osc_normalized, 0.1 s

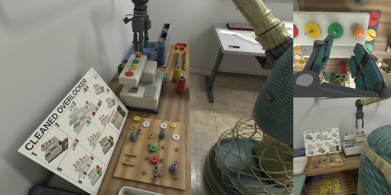R 819 -210 274, 0 0 -100, -41 -91 0, 45. Base. Camera 750 582 617, 4 -75 -66, -100 -5 0

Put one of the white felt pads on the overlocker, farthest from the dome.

[-0.060, 0.126, -0.043, 0.000, 0.000, 0.000, 0.19, 0.000, 0.000, 0.000]
